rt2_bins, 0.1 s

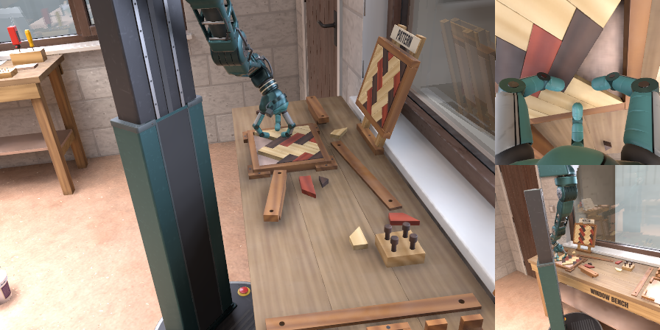R -24 391 825, 1 1 -100, -100 5 -1, 46, tips 0 -30 137, 28 16 137, -27 16 137. Base. Camera 797 -717 1479, -57 66 -48, 78 61 -10

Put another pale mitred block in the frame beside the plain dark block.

0 128 128 128 128 128 128 170 128 127 128 128 128 128 129 128 128 128 128 128
